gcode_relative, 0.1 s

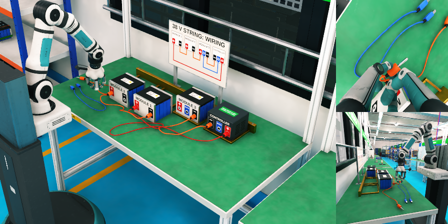R 475 126 93, 7 24 -97, 98 -21 2, 21, tips 0 -9 149, -17 8 92, 10 20 146, -12 21 149, -26 -8 108. Base. Camera -843 -1760 1394, 60 59 -54, 71 -71 1

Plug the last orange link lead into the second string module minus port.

G91 G1 X-1.7 Y-14.5 Z-1.3 A0.1 B0.3 C-6.8 S6.0
